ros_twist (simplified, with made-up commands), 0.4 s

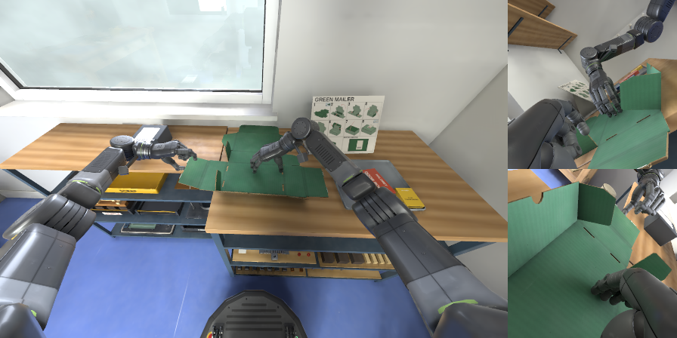R 583 -52 15, 7 3 -100, 1 100 3, 93, tips 13 -8 124, 21 99 125, 3 100 124, -13 101 122, -28 100 105. L 580 248 51, 7 -63 -77, -8 77 -64, 37, tips 15 -11 112, 15 -82 114, 6 -43 74, -10 -40 66, -22 -39 59. Base. Head 0 42. Camera 123 3 519, 68 0 -73, 0 -100 0

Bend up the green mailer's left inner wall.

right_twist: {linear: {x: 0.000, y: 0.000, z: 0.000}, angular: {x: 0.00, y: 0.00, z: 0.00}}
right_gripper: {position: 0.090}
right_thumb: {thumb_x: 0.000, thumb_y: 0.000, thumb_z: 0.000}
right_index: {index_x: 0.000, index_y: 0.000, index_z: 0.000}
right_middle: {middle_x: 0.000, middle_y: 0.000, middle_z: 0.000}
right_ring: {ring_x: 0.000, ring_y: 0.000, ring_z: 0.000}
right_little: {little_x: 0.000, little_y: 0.000, little_z: 0.000}
left_twist: {linear: {x: -0.006, y: -0.069, z: 0.058}, angular: {x: 0.35, y: 0.03, z: -0.05}}
left_gripper: {position: 0.034}
left_thumb: {thumb_x: -0.001, thumb_y: -0.003, thumb_z: 0.001}
left_index: {index_x: 0.000, index_y: 0.000, index_z: 0.000}
left_middle: {middle_x: 0.000, middle_y: 0.000, middle_z: 0.000}
left_ring: {ring_x: 0.000, ring_y: 0.000, ring_z: 0.000}
left_little: {little_x: 0.000, little_y: 0.000, little_z: 0.000}
cmd_vel: {linear: {x: 0.000, y: 0.000}, angular: {z: 0.000}}
head: {pan: 0.00, tilt: 0.00}
